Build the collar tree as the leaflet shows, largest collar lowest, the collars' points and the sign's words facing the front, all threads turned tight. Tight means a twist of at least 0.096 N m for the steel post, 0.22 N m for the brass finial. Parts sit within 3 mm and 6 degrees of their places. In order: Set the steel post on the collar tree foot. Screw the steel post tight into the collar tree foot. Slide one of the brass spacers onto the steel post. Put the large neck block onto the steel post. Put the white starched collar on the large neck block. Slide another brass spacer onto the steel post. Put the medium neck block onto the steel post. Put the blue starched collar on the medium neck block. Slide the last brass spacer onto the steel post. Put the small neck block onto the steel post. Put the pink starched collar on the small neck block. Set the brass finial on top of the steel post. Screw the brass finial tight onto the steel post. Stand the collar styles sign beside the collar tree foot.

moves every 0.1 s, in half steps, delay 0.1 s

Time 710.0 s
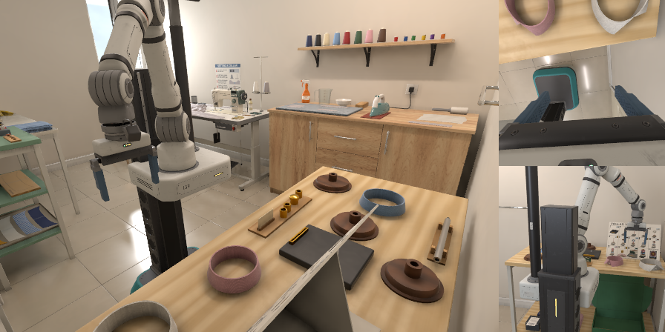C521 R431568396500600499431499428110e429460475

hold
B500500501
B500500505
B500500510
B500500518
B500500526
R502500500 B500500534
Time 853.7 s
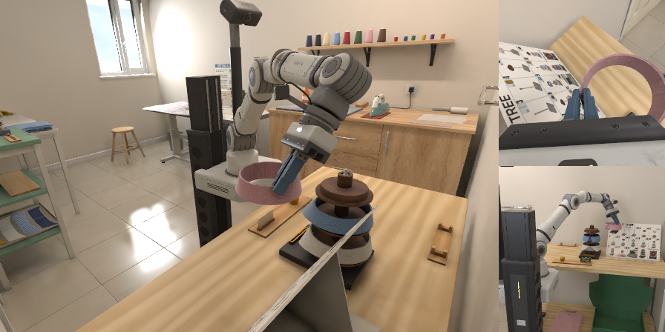C521 R515552364447581475477514596006e517510465

R613456535496460500500
R616476544498452500500
R617494552500450500500
R615506556502452500500
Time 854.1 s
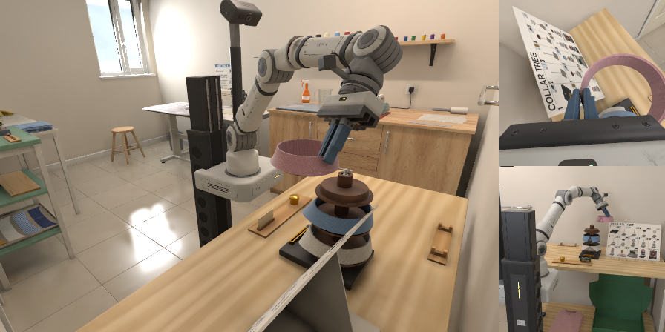C521 R539542371456580460452517586006e523502476

R607516553504458500500
R592524547504466500500
R565540535504480500500
R538554522502490500500
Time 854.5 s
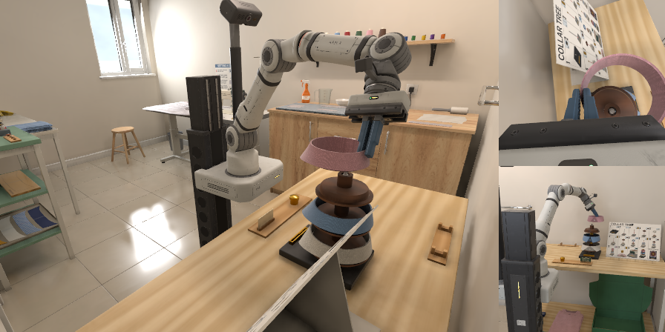C521 R561545382469581450428515568006e527496487

R517558510
R504548504
R500526502
hold
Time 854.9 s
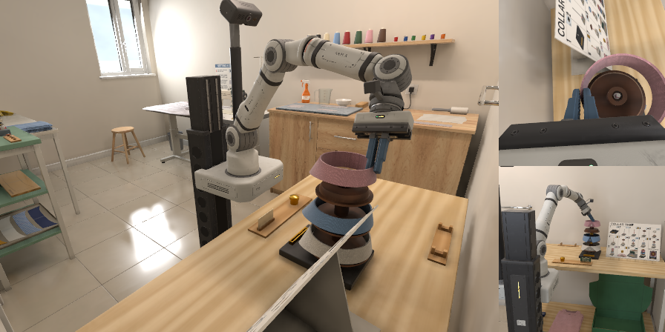C521 R567556385471581449425514565006e529496488

hold
hold
hold
R500512500500504496500
R500522502499506494500
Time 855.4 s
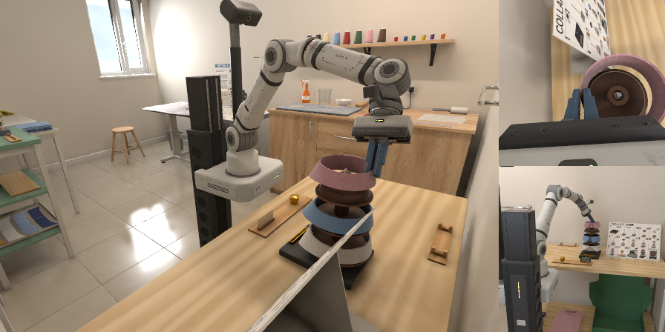C521 R567557385471581449425514565006e529497488

R500526502498504496500
R500522502
R500522500
R500520498
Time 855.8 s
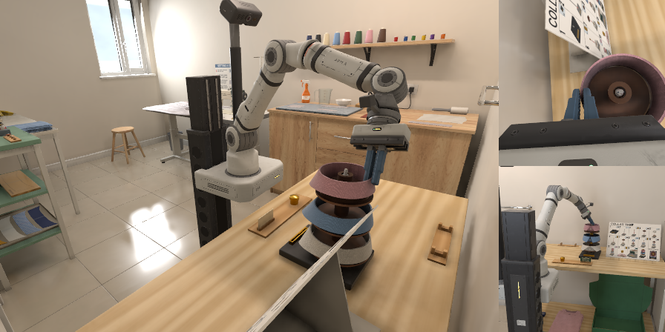C521 R567563385472582449428517567006e529497488

R500512500
hold
hold
hold
R500500500500500500512
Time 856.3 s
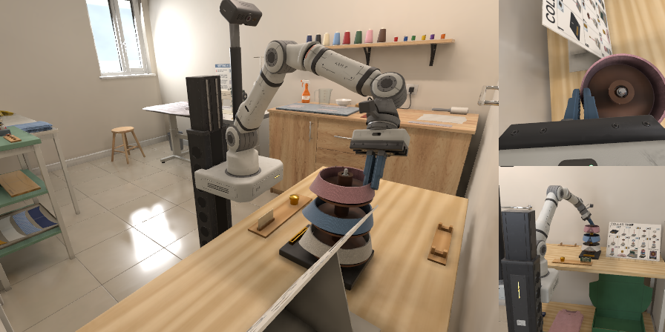C521 R567565385472581449428517567006e529497487

hold
hold
hold
R498496500
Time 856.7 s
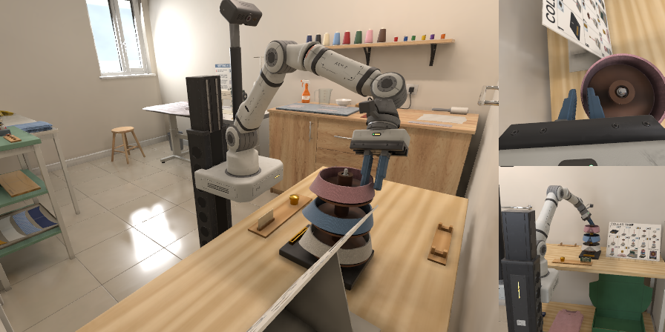C521 R567565385472581449428517567018e529497487

R498476500
R500456504502502498500
R507456515505502494500
R511468531511504491531
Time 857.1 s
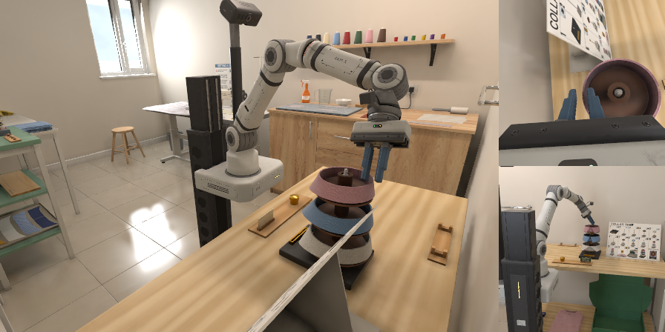C521 R567559386472582450428517568018e529497488

R518480558524508480500
R522492581541514470500
R519504594554516463500
R512514602560514462500
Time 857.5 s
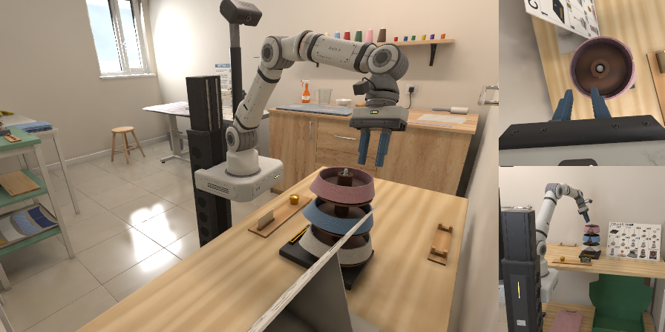C521 R571556399484594471436512575034e526494491

R499526610547510473500
R484538617528504485500
R472554616
R459564606504500498500
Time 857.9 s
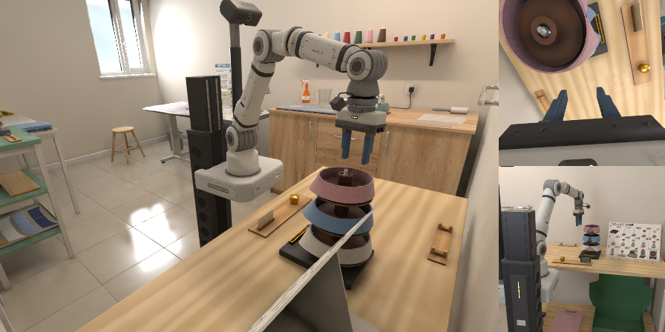C521 R569563423500600499441501581049e520488496

R452574596
R447578589
R445580585
R443580583
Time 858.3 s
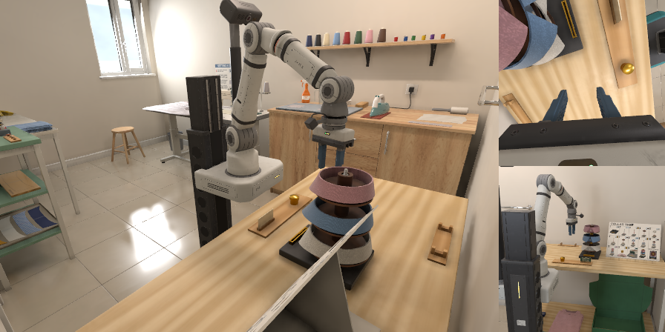C521 R559579442500600499441501581049e512481510

R443582583
R443580583
R446576579
R451570571
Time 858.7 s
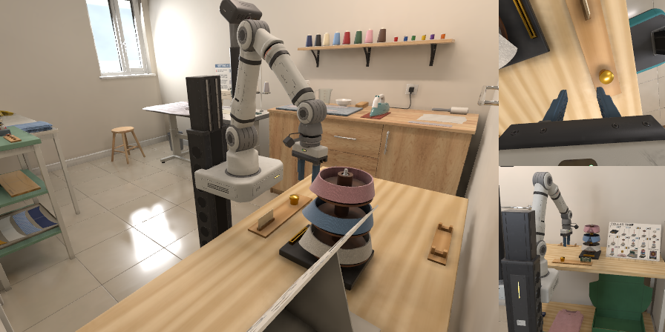C521 R547597460500600499441501581049e507479517

R462554555
R476534536
R488516519
hold
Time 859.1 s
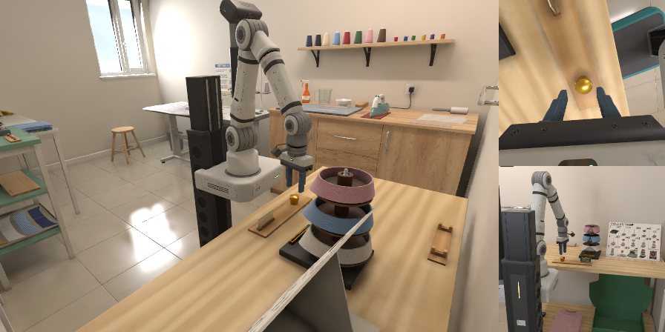C521 R540607470500600499441500581049e505478519

R500500500
hold
R500502500
R500516500
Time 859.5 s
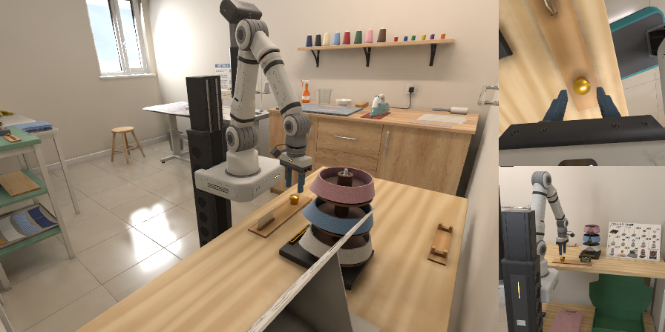C521 R540607470500600500441500581049e505478519

R500532500
R500542498
R500544500
R500538502
